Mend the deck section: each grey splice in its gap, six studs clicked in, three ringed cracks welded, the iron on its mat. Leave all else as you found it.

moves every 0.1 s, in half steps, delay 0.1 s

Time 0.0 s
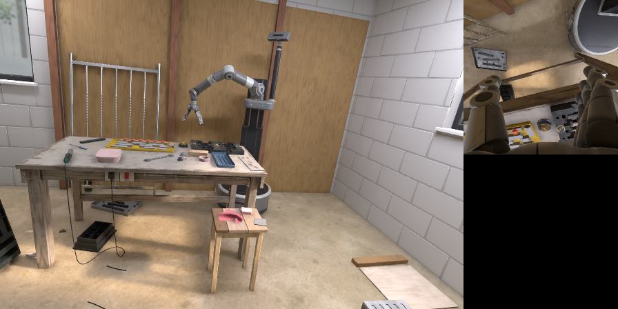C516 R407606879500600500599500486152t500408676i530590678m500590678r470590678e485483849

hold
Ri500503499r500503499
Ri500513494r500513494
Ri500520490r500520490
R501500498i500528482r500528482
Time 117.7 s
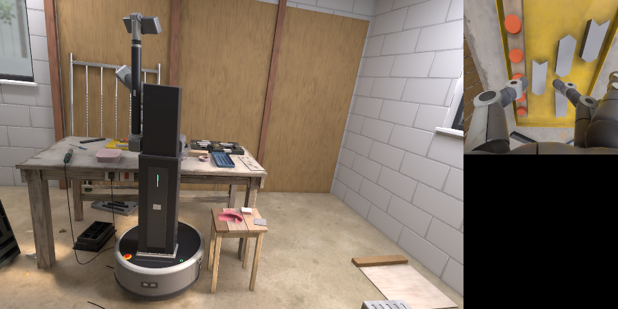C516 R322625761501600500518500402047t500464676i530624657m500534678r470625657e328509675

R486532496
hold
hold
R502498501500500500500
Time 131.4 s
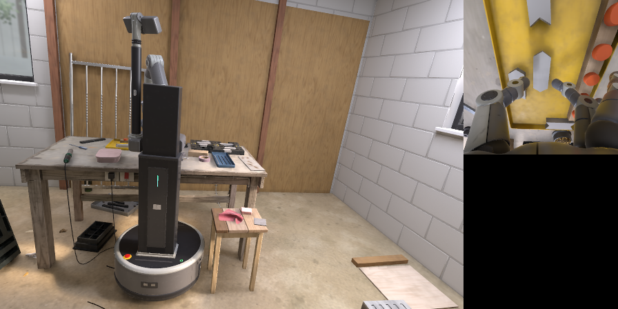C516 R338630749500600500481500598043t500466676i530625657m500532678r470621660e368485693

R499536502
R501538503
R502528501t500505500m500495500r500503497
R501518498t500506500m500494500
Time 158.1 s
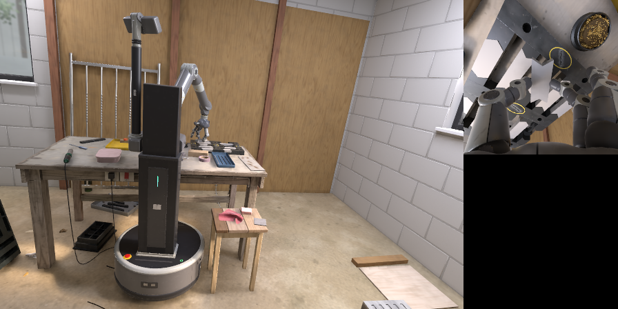C516 R445624787495600505429493570032t500471676i530595677m500527678r470595676e422492712

R601500527500530500500
R601500527500530500500
R600500528501532498500
R600500528501532498500
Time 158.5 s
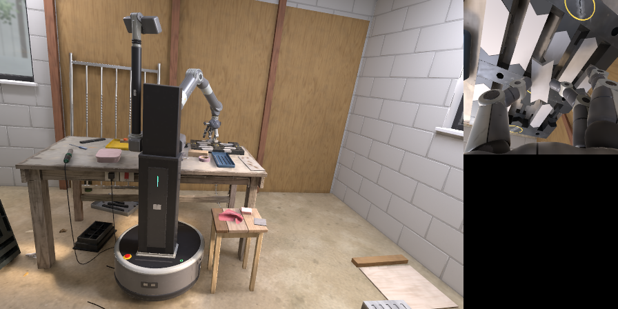C516 R468624793496600505447493585033t500471676i530595677m500527678r470595676e431500717

R601500527503530499500
R601500527503530499500
R597502526501530498500
R574520522501522498500
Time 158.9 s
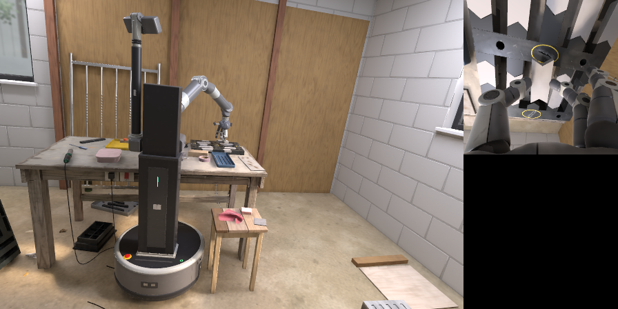C516 R490624799497600506469493595033t500471676i530595677m500527678r470595676e440511722

R544536513501514498500
R520528505
hold
hold
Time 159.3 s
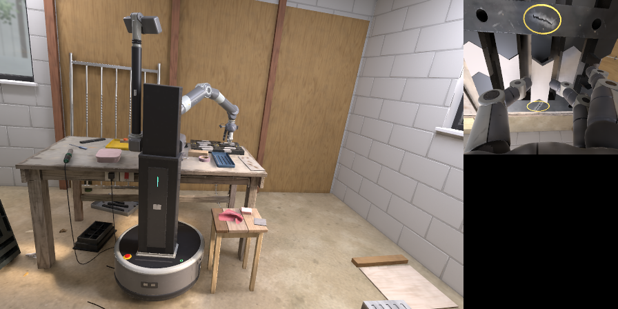C516 R502629802499600506481494598033t500471676i530595677m500527678r470595676e446522726

R498498499
hold
hold
hold
hold
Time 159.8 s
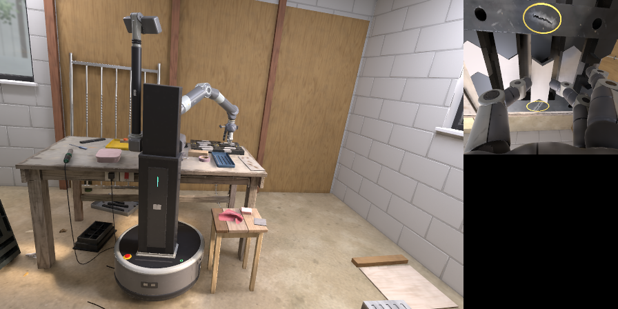C516 R502629802499600507481493598033t500471676i530595677m500527678r470595676e446521726

R501504498500498500500
R501508498500494500500
R499508497501496494500
R497506498502500489500
R493502500501500491500
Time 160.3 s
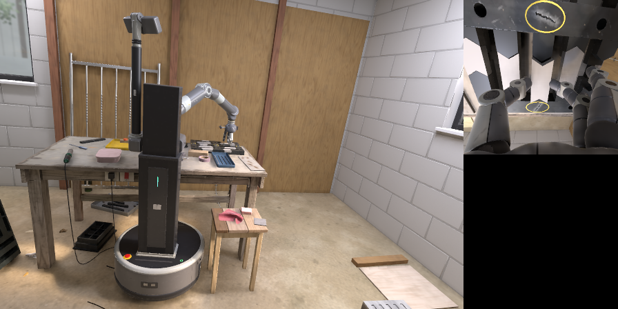C516 R502631801501600507478493597033t500471676i530595677m500527678r470595676e445521726

R496502500499500497500
R500504500499500506500
R501506498498500511500
R503510499498500511500
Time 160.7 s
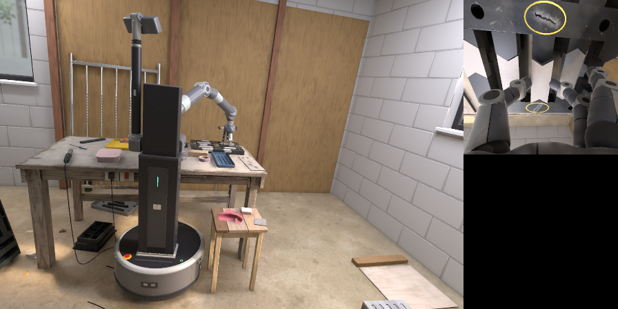C516 R501631801503600507478494597032t500471676i530595677m500527678r470595676e444520726

R503514499500500507500
R502516501500500504500
R502514501
R502508501
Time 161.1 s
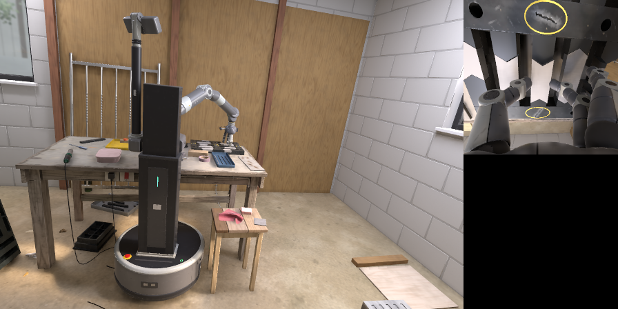C516 R502634801497600506478493597032t500471676i530595677m500527678r470595676e448525727

hold
hold
hold
Rt500508498m500488497
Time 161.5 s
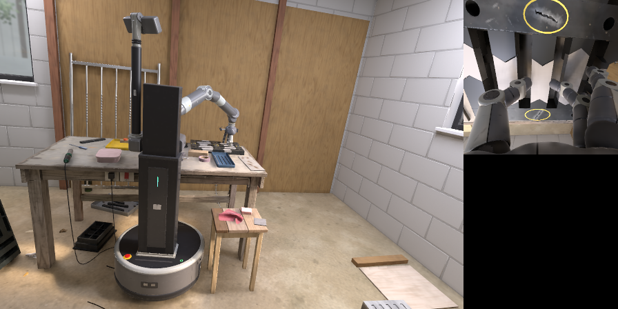C516 R502635802497600506478493597032t500471676i530595677m500527678r470595676e448526727

Rt500503499m500496499
Rt500499500m500501500
Rt500498500m500502500
Rt500496500m500503500
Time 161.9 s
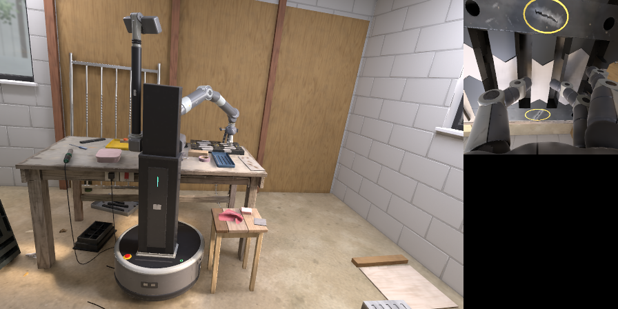C516 R502635802497600506478493597034t500470676i530595677m500528678r470595676e448526727

R500492500
R498462499t500497500
R490434494500506500500t500496500i500506497m500503500r500505497
R461444483498522499500i500517491m500504500r500516492
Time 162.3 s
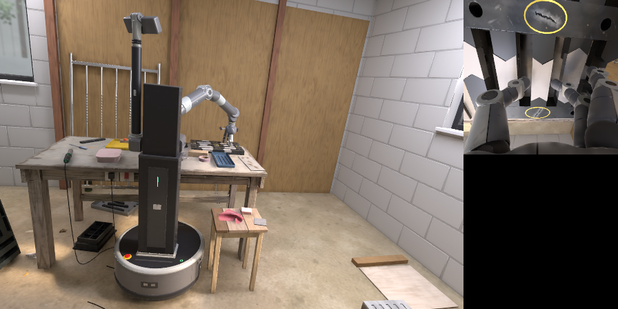C516 R502632802497600506478493597040t500467676i530594677m500531678r470595676e447524726

R432474470497538498500t500497500i500519489r500517491e431434490
R413492463498548496500i500518489r500520487
R407496460496552495500i500513490r500515489
R407498460496554495500i500511491r500512491
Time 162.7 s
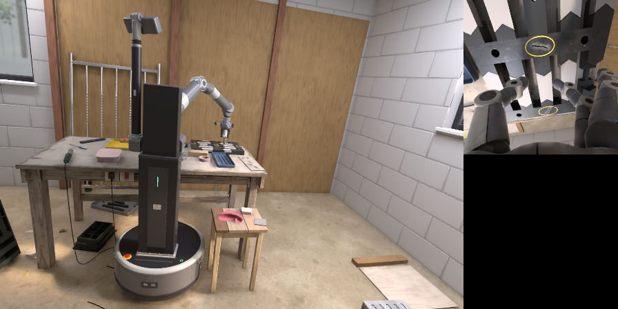C516 R489624796500600506504494600047t500464676i530613667m500534678r470612667e434509723

R407500460496554495500r500507494
R407500460496554495500i500505496r500503497
R407498460495552497500
R406498461495552497500i500501499r500505496
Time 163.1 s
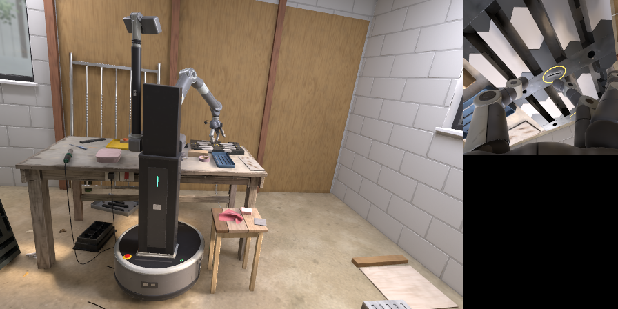C516 R468624787506600503544495589048t500463676i530623658m500534678r470622660e416499720

R407500460493554496500r500505496
R406500461493554496500
R408500463494552499500i500503497
R409500461493552500500
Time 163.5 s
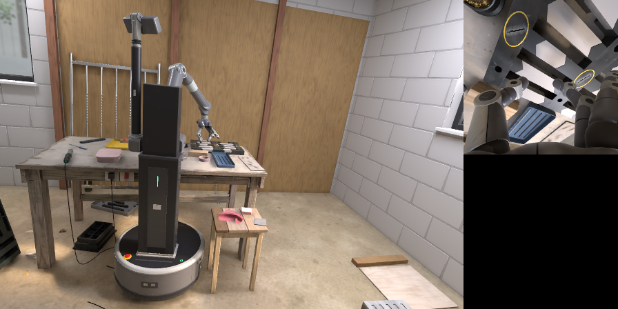C516 R448624778509600497577495564048t500463676i530621660m500535678r470624658e398494716

R409502461493554500500
R408502463493554500500
R408500463492552502500e440500480
R409500461492552502500i500504496e444500477
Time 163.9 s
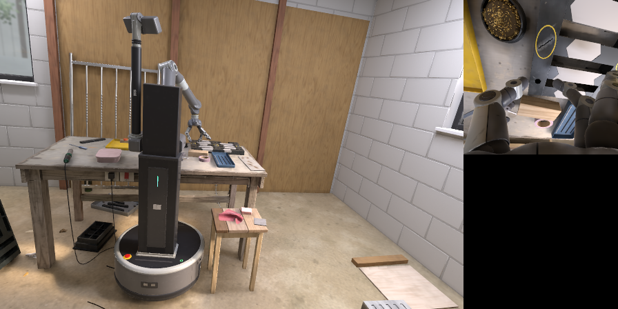C516 R427624769506599490596497527048t500463676i530622660m500535678r470625657e385492711

R409500461493552500500
R409500461493554500500
R409500461495554501500
R412500460495552504500
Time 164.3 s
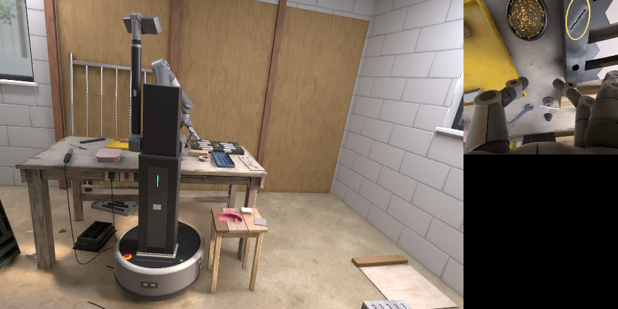C516 R407624761500599484599498486048t500463676i530622659m500535678r470625657e373491705

R410500459495552504500
R410500459495554504500
R410500459496554507500
R412500460496552507500
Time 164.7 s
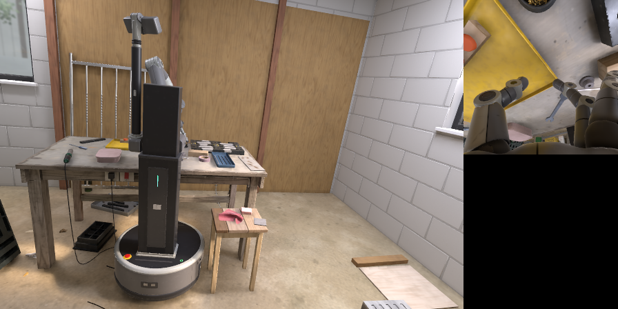C516 R387624752491598483585499448048t500463676i530622659m500535678r470625657e365489697

R412500460497552505500
R410500459497552505500
R413500458497552505500
R416502461497552505500
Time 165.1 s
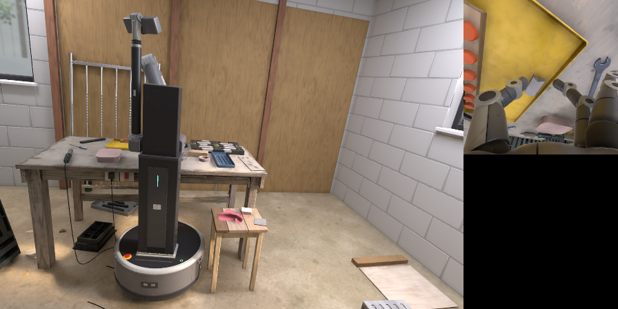C516 R366624743481597487557500418048t500463676i530622660m500535678r470625657e359486686

R424506463499546506500e476494450
R446524474500530504500
R472542488499516502500
R490532496499506502500
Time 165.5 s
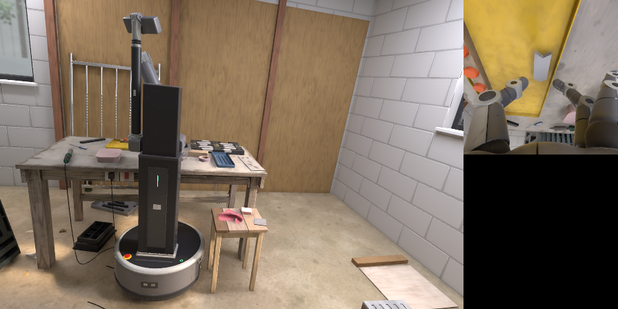C516 R350626736474596493527500404048t500463676i530622660m500535678r470625657e353486677

R498510499
hold
hold
hold
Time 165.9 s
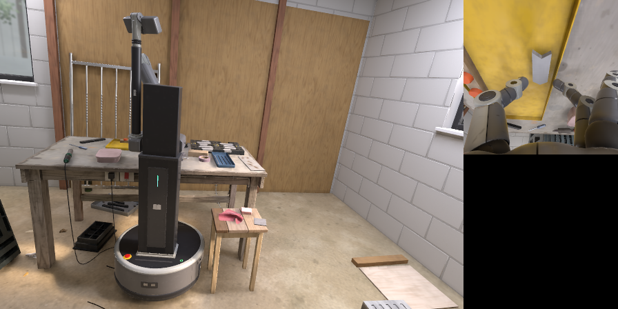C516 R349630735473596493524500403048t500463676i530622660m500535678r470625657e351488678

hold
hold
R502518513
R503532523
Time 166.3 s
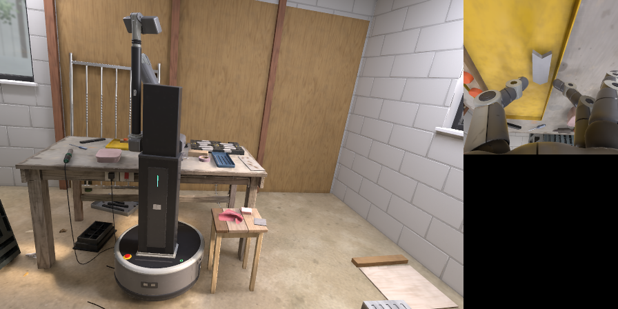C516 R349631736473596493524500403048t500463676i530622660m500535678r470625657e351488678

R501530517
R500518504
R499506509
R495502520
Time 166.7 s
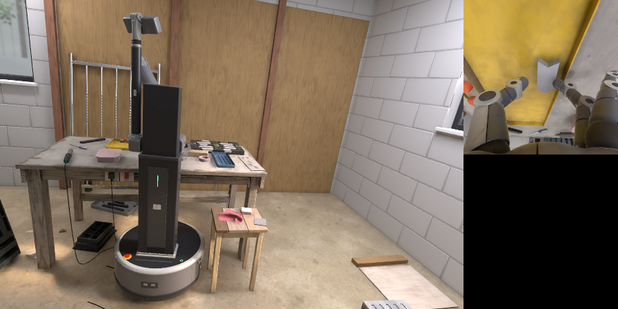C516 R349636739473596493524500403048t500463676i530622660m500535678r470625657e348493684

R492502525
R494500522
R497496512
R502492501
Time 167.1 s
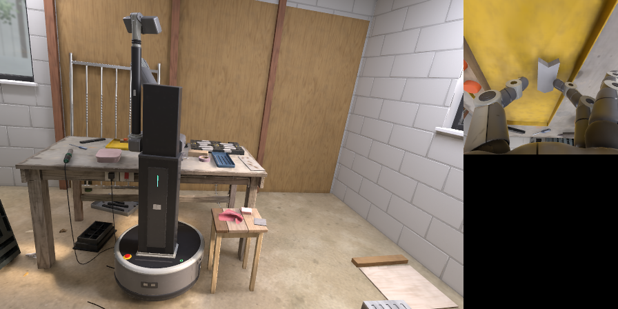C516 R348636743474596493524500403048t500463676i530622660m500535678r470625657e347495687

R504492486
R505500477
R505512484
R501520494t500504500i500503497m500496500
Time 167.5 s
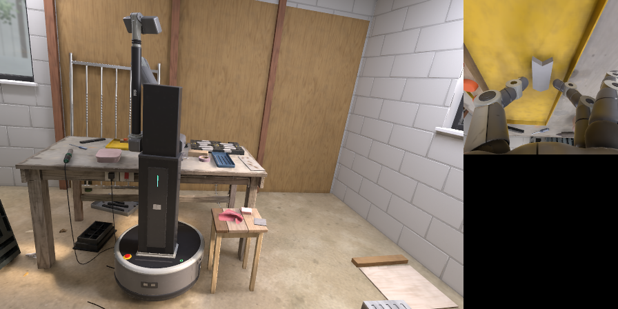C516 R349636740473596493524500403048t500463676i530622660m500535678r470625657e348493685

R501518498t500505500m500495500
R500512500m500495500
Rt500505500m500495500
Rt500505500m500495500
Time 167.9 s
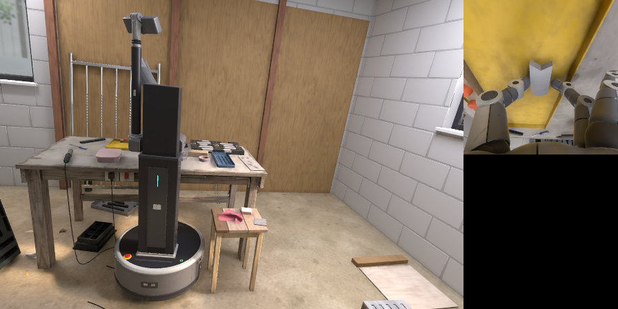C516 R349639740473596493524500403039t500467676i530621660m500530678r470625657e346495687

Rt500503499i500503497m500496499r500499501
Rt500508498i500501499m500487496r500497503
R500494500t500514495i500497502m500477492r500493506
R500462500t500516495i500494505m500476491r500491507
R505432503500496500500t500516495i500493505r500492507
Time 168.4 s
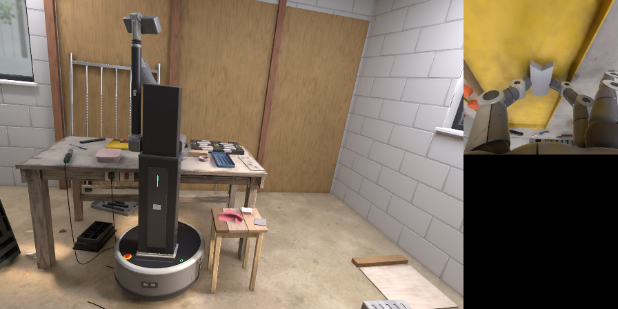C516 R349639740473596493524500403033t500470675i530619662m500526678r470622659e346495687

R526430516500484500500i500495504m500478492r500492506
R549448535500470500500t500514496i500496503r500492506
R570474550498458499500i500494504m500479493r500492505
R583492556498450499500i500497502m500480493r500493505
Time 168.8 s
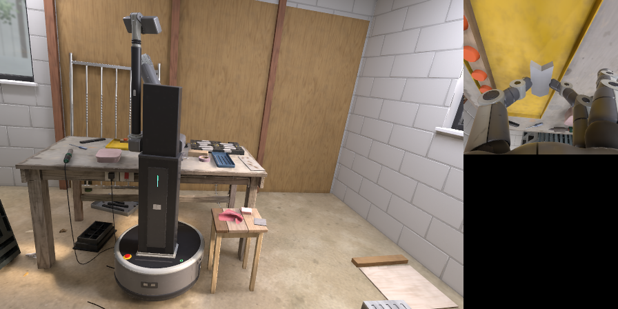C516 R354625744474596491536501407032t500471675i530611668m500526677r470612667e355488683

R586498559498446499500t500513496r500494504
R586500559499446502500i500499501r500495503
R586500559500446500500i500498501r500499500
R585498557500448500500i500498501m500481494r500500499
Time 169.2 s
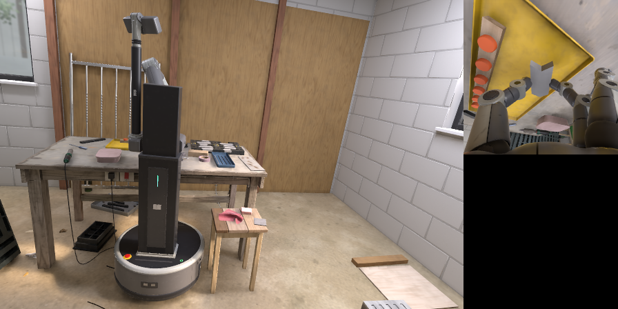C516 R373624756480596481570500428032t500471675i530608670m500526677r470604672e362492700

R583498556500448500500r500499501
R585500557500448500500i500498501r500495502
R584500558500448500500
R584500558501448498500i500497502r500499500
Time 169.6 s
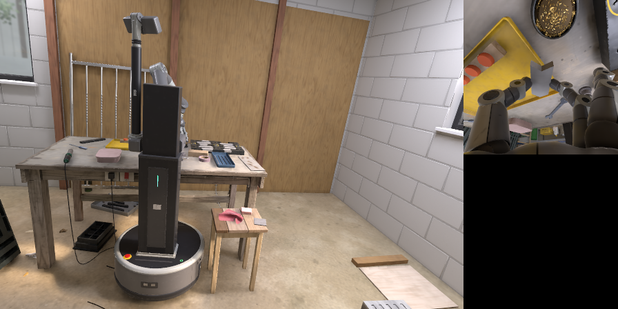C516 R392624768489596474593500462032t500471675i530605672m500526678r470603673e370498713

R585500557503446499500t500512497i500497502r500497501
R583500556502446501500i500498501r500495502
R583498556500448500500
R585500557501448498500
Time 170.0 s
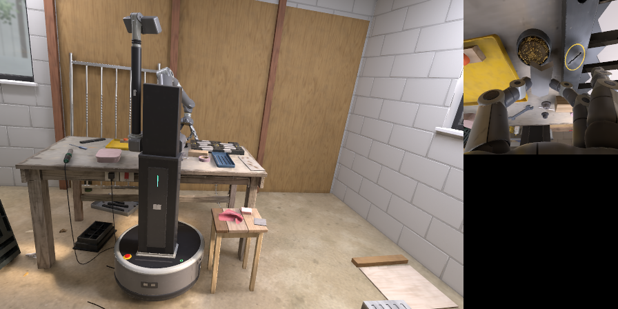C516 R411624781500596472600501503032t500471675i530602674m500526678r470598675e379505723

R583500556501448498500
R583500556501446498500t500511497i500498501m500483495
R583500556503446499500
R586498555502448501500
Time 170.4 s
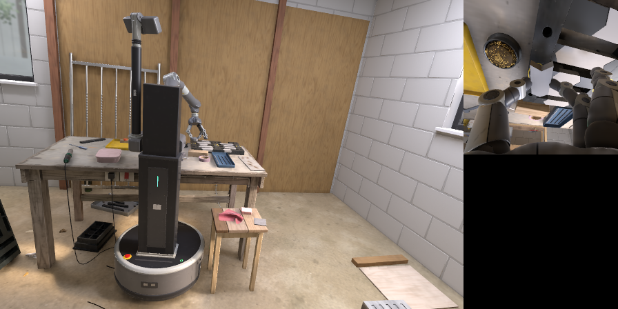C516 R430624793512596474590500543032t500471676i530601674m500526678r470595676e389511730

R586498555502446501500
R583500556503446499500
R583500556501448498500
R584500554501448498500t500510497i500499500m500484495
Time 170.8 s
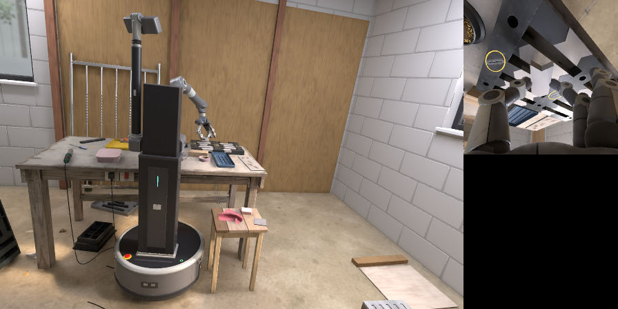C516 R449624806520596481566501575032t500471676i530600675m500527678r470595676e400517735

R586500555503446499500
R583500556503446499500i500499500m500485495
R583498556503446499500i500497501
R586500555503446499500
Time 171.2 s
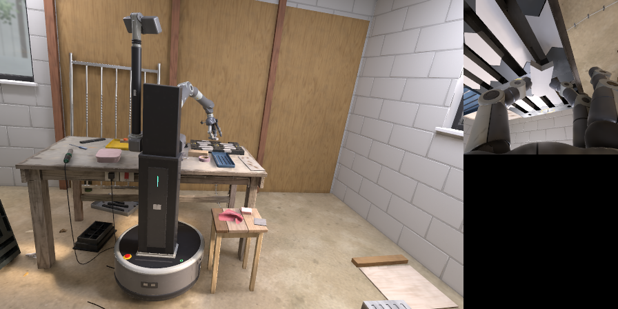C516 R468624818526596491530501595033t500471676i530599675m500527678r470595676e413525739

R584500554503448499500i500496501m500484495
R577504550503452499500
R556520539502464501500
R532536524502478501500
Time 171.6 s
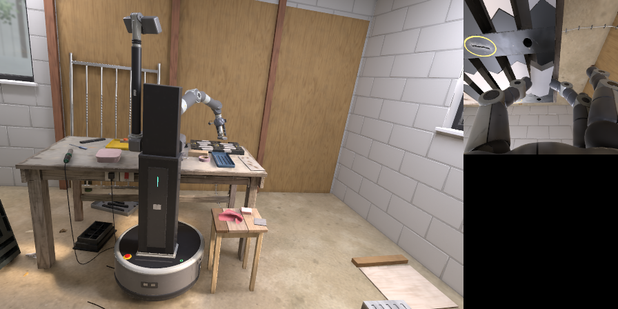C516 R487624829528596501491501600033t500471676i530594676m500527678r470595676e428537740

R513528513
hold
R499498502503500499500
hold
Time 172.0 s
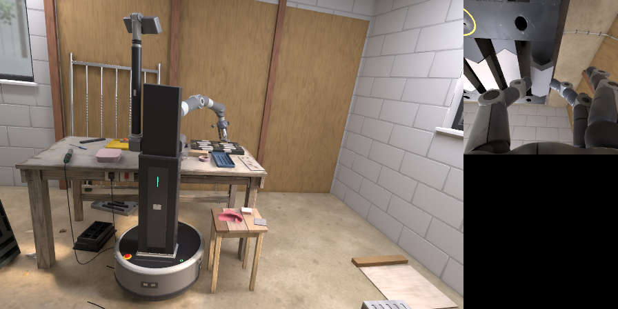C516 R492629832527596504481501598033t500471676i530594676m500527678r470595676e432545741

hold
hold
hold
hold
R501504498500500496500
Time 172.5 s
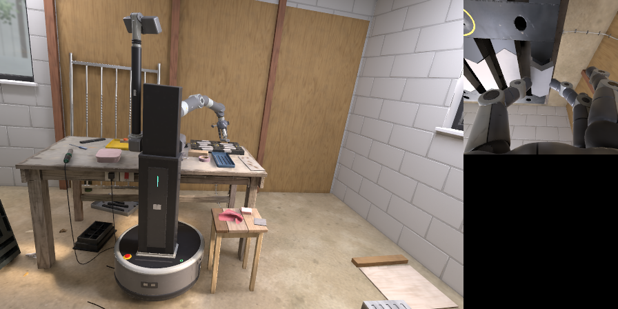C516 R491629832527596505481500598033t500471676i530594676m500527678r470595676e432544741

R501508498502498492500
R497510501503498488500
R496508500503500488500
R494506499501500491500
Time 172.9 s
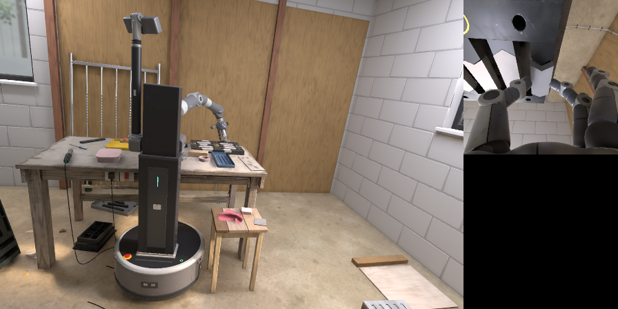C516 R491631832533594507480500598033t500471676i530594676m500527678r470595676e429541741

R495502497
R498502499500500504500
R502504501497500512500
R504510500497500512500
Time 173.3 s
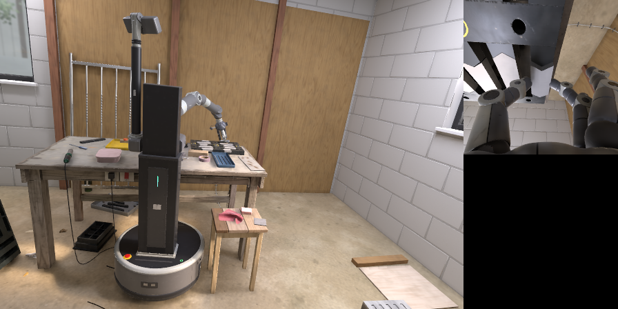C516 R491632832533594507480500598033t500471676i530594676m500527678r470595676e427540741

R504514500499500509500
R503512499
R500514500
R499508502499500502500
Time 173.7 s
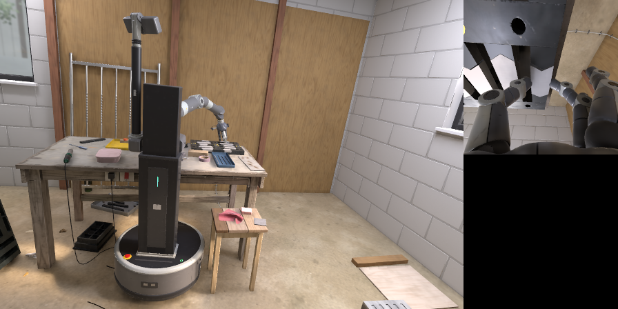C516 R492635832528596506480500598033t500471676i530594676m500527678r470595676e432545741

R500502500
hold
hold
Rt500508498m500488497
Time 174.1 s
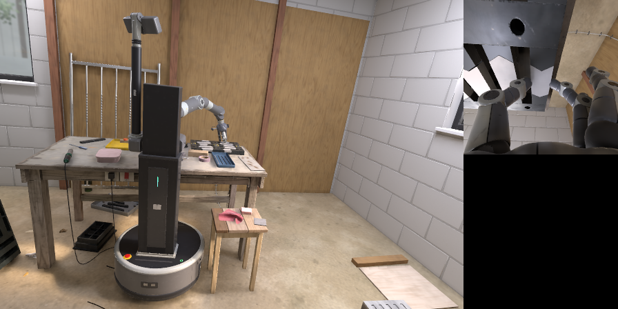C516 R491636832527596505480500598033t500471676i530594676m500527678r470595676e432546741

Rt500503499m500496499
Rt500499500m500501500
Rt500498500m500502500
R500498500t500496500m500503500
R500490500t500499500m500499500
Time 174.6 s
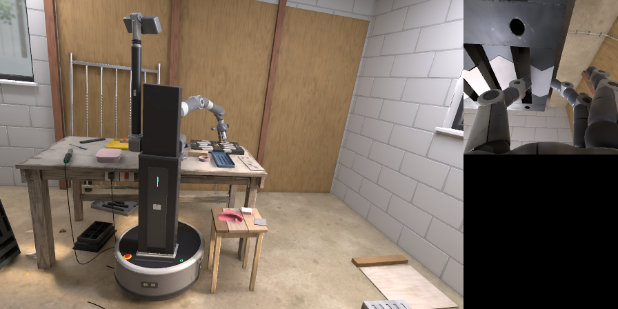C516 R491635832527596505480500598036t500469676i530594676m500529678r470595676e432546741

R496460500i500502499m500500499r500502499
R486434496i500514493m500499500r500514493
R454444483501500503500i500517491r500520489
R422474474500500504500i500521488r500520488
